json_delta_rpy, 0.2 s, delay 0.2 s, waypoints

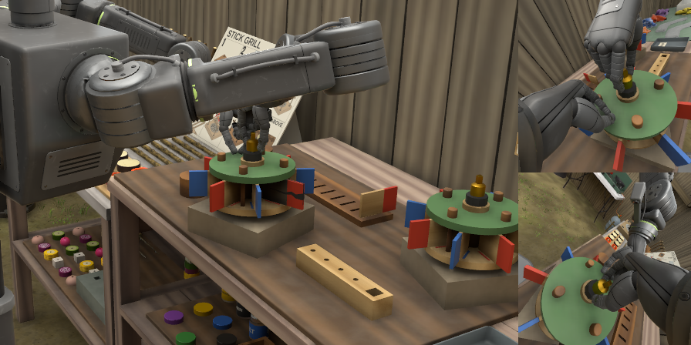R 461 -37 188, 0 -2 -100, 6 100 -2, 17, tips 13 19 104, 12 60 105, 5 36 57, -9 35 50, -18 34 45. L 476 22 154, -27 -32 -91, -74 67 -1, 0, tips 17 -32 103, 14 -45 103, 6 -37 60, -8 -34 54, -18 -33 48. Base. Camera -557 -1137 705, 64 68 -36, 74 -68 3

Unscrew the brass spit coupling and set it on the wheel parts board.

{"right": {"position": {"x": -0.2, "y": 1.3, "z": 0.5}, "rotation": {"roll": 0.4, "pitch": 0.1, "yaw": -42.9}, "grip": 0.22, "thumb": {"thumb_x": 0.1, "thumb_y": -0.7, "thumb_z": 0.2}, "index": {"index_x": 0.0, "index_y": 0.4, "index_z": 0.1}, "middle": {"middle_x": 0.0, "middle_y": 0.0, "middle_z": 4.4}, "ring": {"ring_x": 0.0, "ring_y": -0.7, "ring_z": 4.4}, "little": {"little_x": 0.1, "little_y": -0.6, "little_z": 3.1}}, "left": {"position": {"x": -1.7, "y": 0.7, "z": -9.9}, "rotation": {"roll": 0.1, "pitch": 0.4, "yaw": 0.1}, "grip": 0.06, "thumb": {"thumb_x": -4.0, "thumb_y": 6.4, "thumb_z": 1.9}, "index": {"index_x": -1.6, "index_y": -7.8, "index_z": 2.5}, "middle": {"middle_x": 0.0, "middle_y": 0.1, "middle_z": 0.0}, "ring": {"ring_x": 0.0, "ring_y": -0.1, "ring_z": 0.0}, "little": {"little_x": 0.3, "little_y": 0.1, "little_z": 0.0}}, "base": {"forward": 0.0, "left": -0.2, "turn_left": 0.0}}
